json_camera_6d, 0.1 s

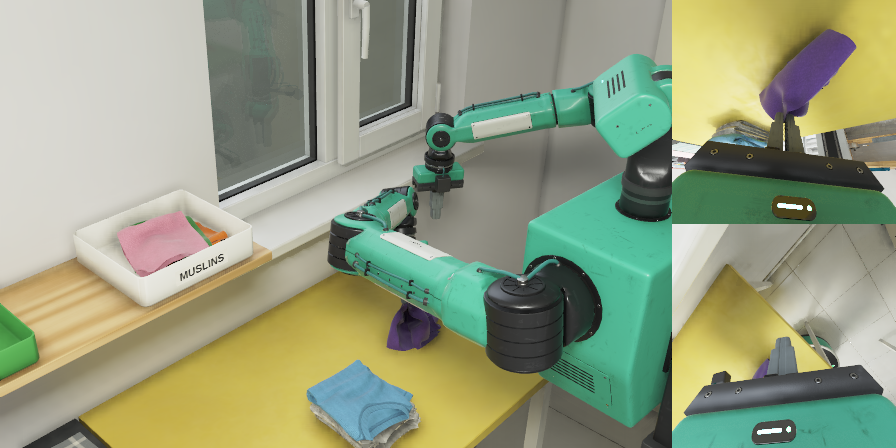R 237 -26 1981, -1 87 49, 98 -10 19, 0. L 155 161 1821, 9 99 -5, 100 -9 -1, 4. Base. Camera 1907, 0 -87 -49
{"right": {"position": [0.237, -0.026, 1.981], "rotation": [-0.213, -0.480, 0.851, 0.977, -0.100, 0.188], "gripper": 0.000}, "left": {"position": [0.155, 0.161, 1.821], "rotation": [0.017, 0.051, 0.999, 0.996, -0.092, -0.013], "gripper": 0.004}, "base": [0.000, 0.000, 0.000]}

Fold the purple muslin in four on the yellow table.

{"right": {"position": [0.237, -0.026, 1.981], "rotation": [-0.213, -0.480, 0.851, 0.977, -0.100, 0.188], "gripper": 0.000}, "left": {"position": [0.142, 0.171, 1.825], "rotation": [0.030, 0.038, 0.999, 0.995, -0.096, -0.026], "gripper": 0.005}, "base": [0.000, 0.000, 0.000]}
